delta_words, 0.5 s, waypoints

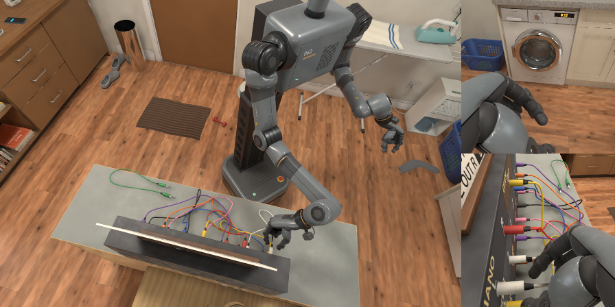R 195 897 189, -14 84 -53, -80 22 56, 13, tips 17 26 124, 25 66 125, 6 44 75, -13 40 67. L 728 869 579, -1 83 -56, -97 -14 -19, 12, tips 17 -27 123, 25 -66 125, 6 -44 75, -13 -40 67. Base. Camera 1076, 4 85 52, 100 -5 0

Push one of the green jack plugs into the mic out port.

R left 27 up 28 away 49 ccw 7 tipleft 1 close 1t500501500i500500500m500500500r500500500 L right 0t500501500i500500500m500500499r500500500 B500500500
